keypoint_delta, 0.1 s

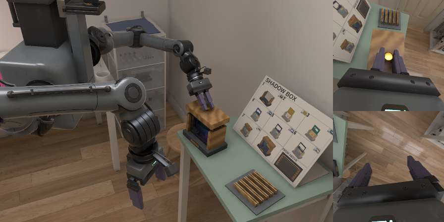R -40 655 557, 7 100 2, -52 5 -85, 94. L 183 802 1135, 37 64 -67, -87 0 -49, 23. Base. Camera 999, 0 59 81, 100 -1 0

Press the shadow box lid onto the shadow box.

R500500500 L500505500520500511480500489 B500500500
